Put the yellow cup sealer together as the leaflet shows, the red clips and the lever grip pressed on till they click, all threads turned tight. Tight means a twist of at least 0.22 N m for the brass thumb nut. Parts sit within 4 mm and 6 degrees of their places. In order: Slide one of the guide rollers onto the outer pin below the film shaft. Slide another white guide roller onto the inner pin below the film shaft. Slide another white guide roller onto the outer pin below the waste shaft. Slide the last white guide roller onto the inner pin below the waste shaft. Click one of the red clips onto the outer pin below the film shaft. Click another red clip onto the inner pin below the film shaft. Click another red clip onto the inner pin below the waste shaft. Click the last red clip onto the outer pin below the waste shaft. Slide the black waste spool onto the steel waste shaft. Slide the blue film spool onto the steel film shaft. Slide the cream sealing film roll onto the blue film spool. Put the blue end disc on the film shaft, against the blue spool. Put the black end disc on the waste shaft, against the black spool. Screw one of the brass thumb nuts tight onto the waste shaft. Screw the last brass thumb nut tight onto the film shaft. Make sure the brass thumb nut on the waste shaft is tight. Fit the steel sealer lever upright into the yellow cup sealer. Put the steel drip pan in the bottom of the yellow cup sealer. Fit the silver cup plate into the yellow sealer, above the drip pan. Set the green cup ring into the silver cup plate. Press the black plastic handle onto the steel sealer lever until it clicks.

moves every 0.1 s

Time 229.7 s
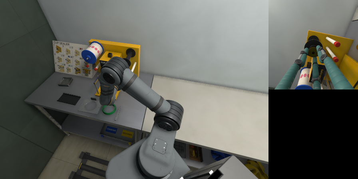C549 R485634419525500597571568481035e486580339 E469548

R500501500513500552500
R500501500513500552500
R500501500514500553500
R500501500514500554500
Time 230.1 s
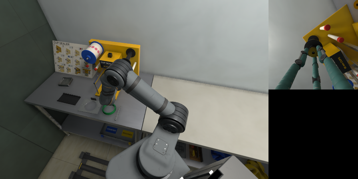C549 R485634419525500597500600500035e489581337 E469548

R500501500514500553500
R500501500514500552500e510506494
R499501500514500552500
R499501500514500553500
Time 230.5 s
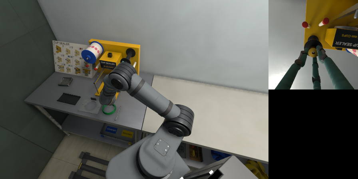C549 R485634419525500597429568518035e493583335 E469548

R499501500514500553500
R499501500514500552500
R499501500514500552500
R499501500514500553500
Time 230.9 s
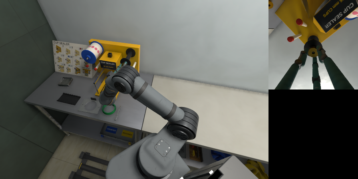C549 R485634419525500597404492525035e496586333 E469548

R499500500514500553500
R499500500513500549500
R499500500508500531500
R499500500503500511500
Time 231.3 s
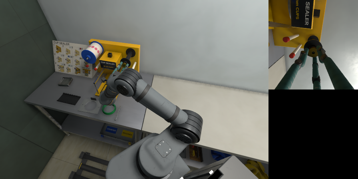C549 R485634419525500597430431518035e498587331 E469548

hold
hold
R500500500500500498510
R500500500498500493500
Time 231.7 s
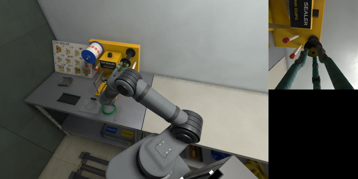C549 R485634419525500597429432518037e498587331 E469548

R499500500494500476500e498501501
R500500500489500458500
R501500500487500449500
R501500501486500447500
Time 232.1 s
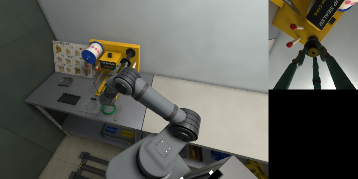C549 R485634419525500597404490525045e497586332 E469548

R500500501486500447500
R500500500487500448500
R500500500487500447500
R500500500487501447500
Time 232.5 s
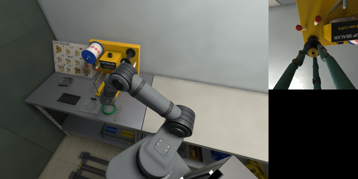C549 R485634419525500597427566519045e494584335 E469548

R500500500487501448500e493497504
R500500500486500448500
R500500500486500447500
R500500500487500447500
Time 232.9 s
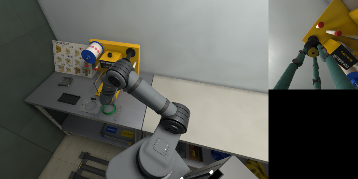C549 R485634419525500597496600500045e491581337 E469548

R500500500487500448500
R500500500487501448500
R500500500487501448500
R500500500487500447500
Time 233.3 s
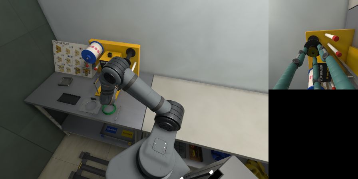C549 R485634419525500597568571482045e486579339 E469548

R500500500487500447500e494497503
R500500500487501448500
R500500499487501448500
R499501500486500448500
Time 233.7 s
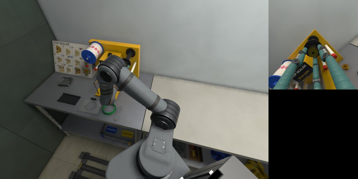C549 R485634419525500597597497475045e483579340 E469548

R499500500486500448500
R500499500487500448500
R500500500487500447500
R500500500487500447500
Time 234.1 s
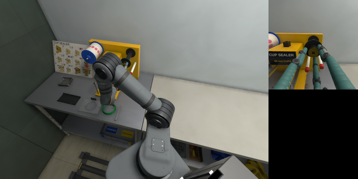C549 R485634419525500597564425484045e479577342 E469548

R500500500487500447500
R500500500487500448500
R500500500487500448500
R500500500487500448500
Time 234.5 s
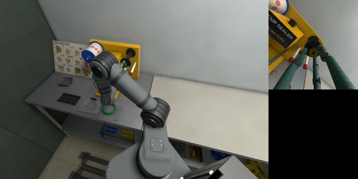C549 R485634419525500597491400502045e475576344 E469548

R500500500487500448500e496500502
R500500500487500451479
R501500500492500467500
R500500499497500486500
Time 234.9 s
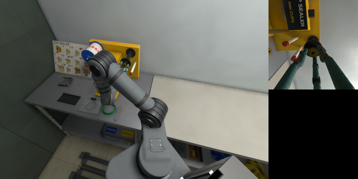C549 R485634419525500597437424516037e473576345 E469548

hold
R500500500501500504500
R499500500506500522500
R499500500511500542500
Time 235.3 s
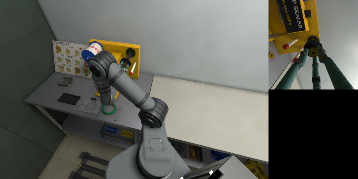C549 R485634419525500597455411511035e473576345 E469548

R500500500513500552500
R500500500513500553500
R500500500513500552500
R500500500513500553500
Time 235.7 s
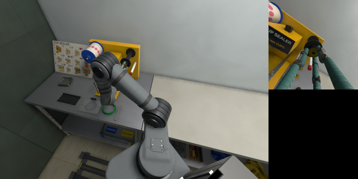C549 R485634419525500597533406491035e476577344 E469548

R500500500514500553500
R500500500514500553500e512502495
R500500500513500553500
R500501500514500553500
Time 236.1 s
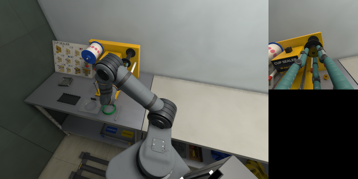C549 R485634420525500597589461477035e480578342 E469548

R500501500514500553500
R500501500513499553500
R500501500513499553500
R500501500514500553500
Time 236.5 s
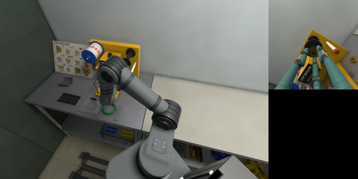C549 R485634420526500597588542477035e484579340 E469548

R500501500514500553500
R500501500513499553500
R500501500514499553500
R499501500514500553500
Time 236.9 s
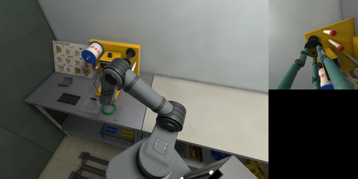C549 R485634420526500597530595492035e487580338 E469548

R499501500513499552500e512506493
R499501500514499553500
R499501500514499553500
R499501500514499553500
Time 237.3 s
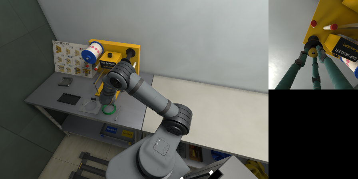C549 R486634420526500597452587512035e492583336 E469548

R499501500514499552500
R499501500514499553500
R499500500514499553500
R499500500514499552500
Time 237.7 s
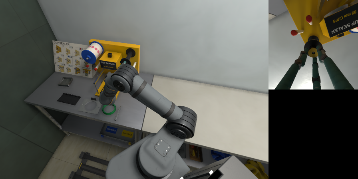C549 R486634420525500597406523525035e495585334 E469548

R499500500514500552500
R499500500514500553500
R499500500514500553500
R500500500513500549500e506508495
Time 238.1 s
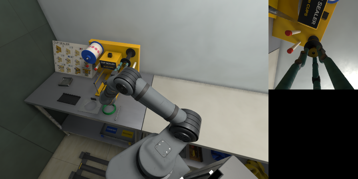C549 R485634420525501597419445521035e497587332 E469548

R500500500509500531500
R500500500503500511500
hold
hold
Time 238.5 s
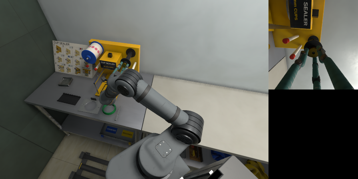C549 R485634420525501597431430518035e499588331 E469548

R500500500500500498510
R500500500499500493500
R500500500494500475500
R500500500489500457500
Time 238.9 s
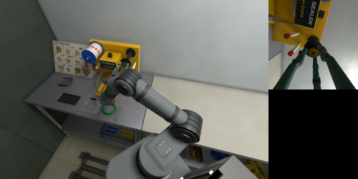C549 R485634420525500597415451522045e498588332 E469548

R500500500487500449500
R500500500487500448500
R500500500487500448500
R500500500486501448500e495497503
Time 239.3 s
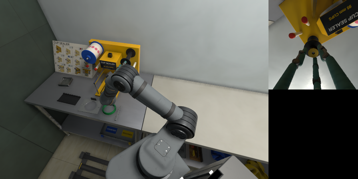C549 R485634420524500597407530523045e495585334 E469548

R500500500487501448500
R500499500487500447500
R500500500486500447500
R500500500486500448500
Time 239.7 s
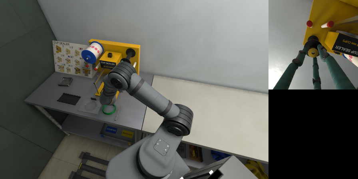C549 R486634420525500597458590510045e493583336 E469548

R500500500487500448500
R500500500487500447500
R500500500487501447500
R500500500487501448500
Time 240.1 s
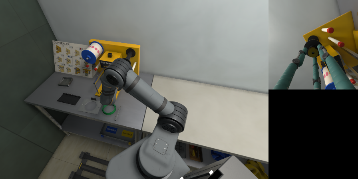C549 R485634420525500597535593491045e489581338 E469548

R499500500487501448500
R500500500487500448500
R500500500486500448500e493497503
R500500500486501447500
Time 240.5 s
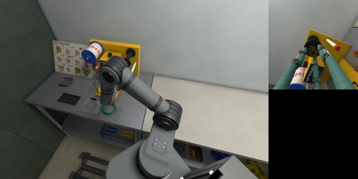C549 R485634420525500597590537477045e485579340 E469548

R500500500487501447500
R500500500487500448500
R500500500487500448500
R500500500487500448500
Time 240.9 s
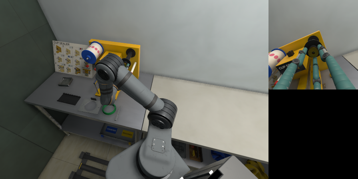C549 R485634420525500597588458477045e481578342 E469548

R500500500487500447500
R500500500486500447500e493499503
R500500500486500447500
R500500500487500448500
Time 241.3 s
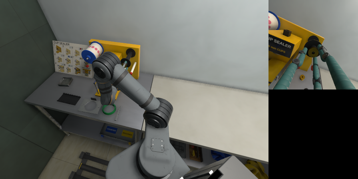C549 R485634420525500597530405493045e477577343 E469548

R499500500487500448500
R500500500487500447500
R500500500487500448500
R501500500488500451479
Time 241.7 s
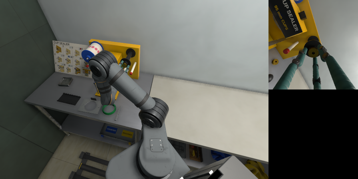C549 R485634420525500597454412512045e474576345 E469548

R500500500492500468500
R499500500496500487500
R500500500499500497500
R500500500501500503500
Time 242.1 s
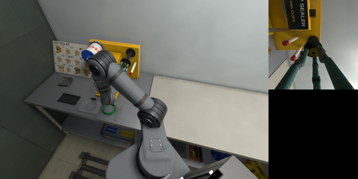C549 R485634420525500597437424516036e473576345 E469548

R500500500506500522500
R500500500511500542500e507503497
R500500500513500552500
R500500500514500553500
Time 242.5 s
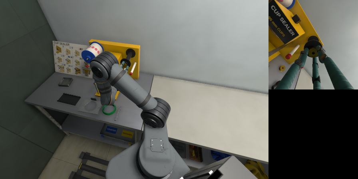C549 R485635420525500597493400502035e475577344 E469548

R500500500514500553500
R500500500514500553500
R500501500514500553500
R500501500514500553500
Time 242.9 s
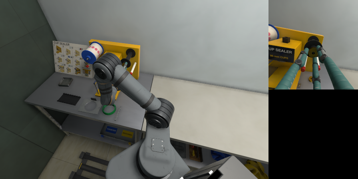C549 R485635420525500597567428482035e478578343 E469548

R500501500514500553500
R500501500513500553500e511503495
R500501500513500553500
R500501500514500553500
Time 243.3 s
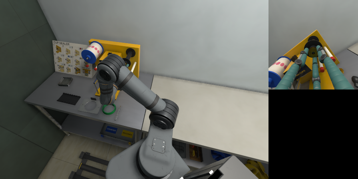C549 R485634420525500597597502475035e482578341 E469548

R500501500513500553500
R499501500513499553500
R499501500514499553500
R499501500514499553500
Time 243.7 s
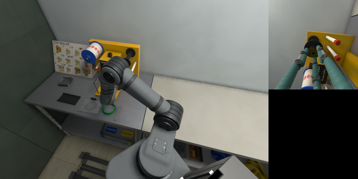C549 R485634420525500597564575483035e485579340 E469548

R499501500514500553500
R499501500513500553500
R499501500513499552500e512505493
R499501500514499553500
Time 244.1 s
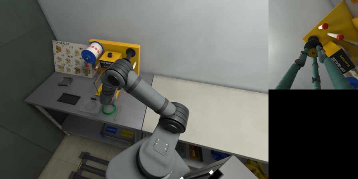C549 R486634420525500597490600502035e490581338 E469548

R499501500514499553500
R499500500514499552500
R499500500514499553500
R499500500514499553500
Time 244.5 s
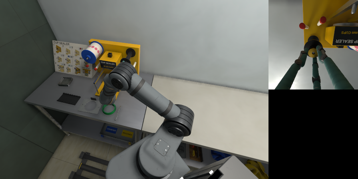C549 R486634420525500597423560520035e493583335 E469548

R499500500514499553500
R499500500514499553500
R499500500514500553500e509508493
R500500500514500553500
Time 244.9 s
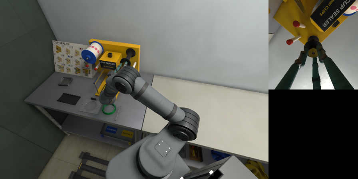C549 R485634420525501597405482525035e496586333 E469548

R500500500514499553500
R500500500513500549500
R500500500508500530500
R500500500504500511500
